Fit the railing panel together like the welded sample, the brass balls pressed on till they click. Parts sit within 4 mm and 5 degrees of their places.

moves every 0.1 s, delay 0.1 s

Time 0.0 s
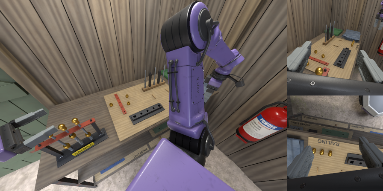C544 R594603352500600500435500424094e524516316 L413580299564507577576508436094e392543181 E450544

hold
R498502501
R492508504e500499498
R481518509500501500500e499497495
R467529514500502500500e499495491
R451538519501502499500e498494487
R437542520503501498500e497492484
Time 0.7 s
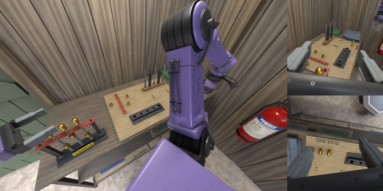C544 R588608354500600500435500424094e524515315 L413580299564507577576508436094e392543181 E450544

R427542519505500497500e497491480
R422537515506499497500e497491479
R423531511508497497500e498491479
R430523507509496498500e499492480
R442516503509496499500e500493483
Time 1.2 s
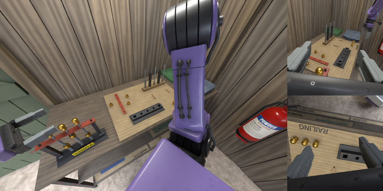C544 R561624362504600506435507425094e523512308 L413580299564507577576508436094e392543181 E450544

R459509501507497500500e501495487
R476505500
hold
hold
hold
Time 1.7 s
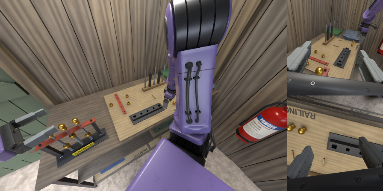C544 R544629363505599514438515423094e522511304 L413580299564507577576508436094e393543181 E450544

hold
hold
R499500502501500500500
R495500508502501500500
R487502518505502501500
